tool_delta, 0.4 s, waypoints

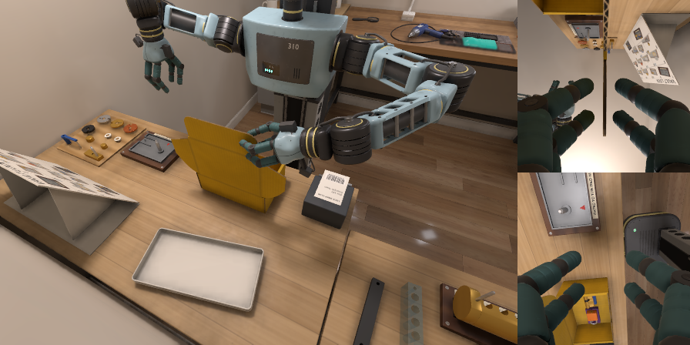R -301 384 735, 0 100 0, 52 0 85, 41, tips 19 -29 131, 19 29 131, -19 29 131, -19 -28 131. L -27 377 424, -83 38 41, -44 0 -90, 19, tips 19 18 131, 19 -17 131, -19 -18 131, -19 17 131. Base. Camera 647, -2 74 67, 100 3 0

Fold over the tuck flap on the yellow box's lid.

R469455501500479497482t500508500i500491500m500491500r500507500 L501491500491499522484t500490498i500510498m500511498r500489498 B500500500
